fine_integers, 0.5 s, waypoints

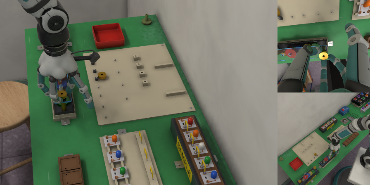R 383 -32 83, 0 0 -100, -98 -19 0, 27, tips 0 -21 148, 89 -29 145, 12 18 147, -13 18 147, -90 -29 145. Base. Camera 64 -922 904, 41 63 -66, 85 -53 1
38294,-3198,8307,-24210,19993,32,2677,0,-2079,14754,8944,-2934,14474,1224,1759,14663,-1277,1784,14744,-8975,-2873,14527,0,0,0

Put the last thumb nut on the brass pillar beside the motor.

39251,-2620,10807,-25575,18240,26,4012,0,-2815,14662,10403,-3380,13603,1658,2286,14659,-1628,2211,14607,-10582,-3429,13552,-33,25,1
